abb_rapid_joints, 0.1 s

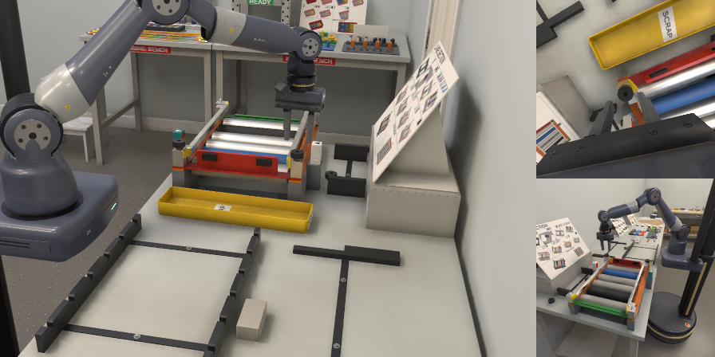R joints -32 53 50 0 76 129, 564 316 186, 0 0 -100, -99 12 0, 44. Torso joints 570. Base. Camera 701 -983 666, -14 90 -42, 98 17 3
MoveAbsJ [-32.1,53.1,50.4,-0.1,76.4,129.0], vmax, fine, tool0;
g_MoveTo 43.7;
Set_torso [570.2];
Set_base [0.0,0.0,0.0];

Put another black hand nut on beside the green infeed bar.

Set_base [0.0,1.1,0.0];
